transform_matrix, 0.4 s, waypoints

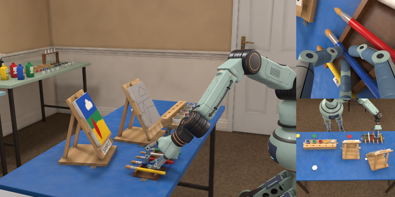R 577 409 31, 69 -18 -70, -68 17 -71, 12, tips 0 -14 146, 12 7 146, -12 7 146. Base. Camera 427 1634 608, 12 -96 -25, -99 -12 -1
matrix: -0.252 -0.681 0.688 0.577 -0.968 0.172 -0.184 0.409 0.006 -0.712 -0.702 0.031; gripper: 0.012; thumb: 0.000 -0.014 0.146; index: 0.012 0.007 0.146; middle: -0.012 0.007 0.146
base: 0.000 0.000 0.000

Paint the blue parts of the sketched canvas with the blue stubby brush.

matrix: -0.252 -0.681 0.688 0.577 -0.968 0.173 -0.183 0.409 0.006 -0.712 -0.703 0.060; gripper: 0.000; thumb: 0.000 -0.012 0.145; index: 0.009 0.005 0.144; middle: -0.009 0.006 0.144
